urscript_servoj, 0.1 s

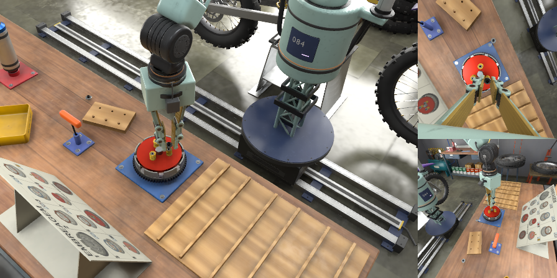R joints 1 51 86 0 44 -56, 916 -21 124, 0 0 -100, -81 58 0, 19. Torso joints 167. Base. Camera 1454 472 960, -55 -37 -75, -61 79 6
servoj([0.0220, 0.8833, 1.4999, -0.0042, 0.7599, -0.9712])
rq_move(228)
set_torso([0.167])
set_base([0.000, 0.000, 0.0000])

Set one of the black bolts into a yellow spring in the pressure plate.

servoj([0.0251, 0.8824, 1.5010, 0.0022, 0.7591, -0.9783])
rq_move(235)
set_base([0.000, 0.000, -0.0002])
